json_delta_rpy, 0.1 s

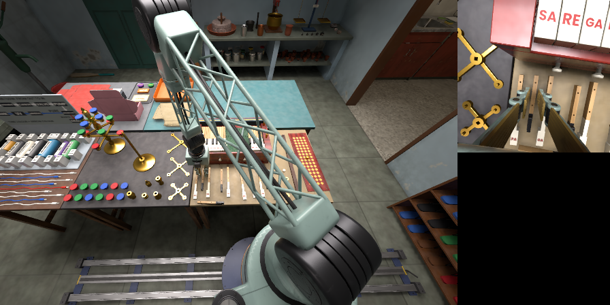R 610 200 34, 0 0 -100, -26 -97 0, 22. Base. Camera 50 189 1000, 56 -17 -81, -28 -96 0

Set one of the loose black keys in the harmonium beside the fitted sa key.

{"arm": {"grip": 0.00}}
